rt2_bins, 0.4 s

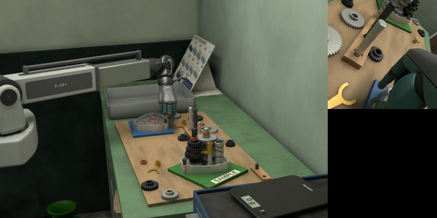R 682 213 68, 0 3 -100, -10 -99 -3, 4, tips 15 31 122, 15 64 123, 7 36 86, -9 31 78, -18 33 70. Base. Camera 305 -1556 695, 18 93 -31, 98 -20 -4

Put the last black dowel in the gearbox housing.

0 131 122 173 128 128 134 229 128 125 128 128 131 128 128 128 128 128 128 128 128 128 128 128 128 128
